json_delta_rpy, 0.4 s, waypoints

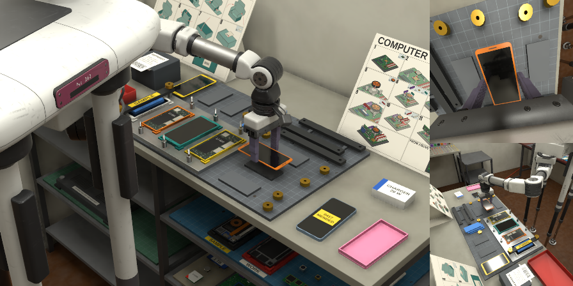R 615 -235 916, 0 -1 -100, -96 28 0, 65. Base. Camera -774 -891 1929, 73 42 -54, 49 -87 -2

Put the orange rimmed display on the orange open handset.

{"arm": {"position": {"x": 11.2, "y": 53.2, "z": 26.7}, "rotation": {"roll": 0.0, "pitch": -0.1, "yaw": 12.6}, "grip": 0.56}, "base": {"forward": -0.1, "left": 0.1, "turn_left": 0.0}}
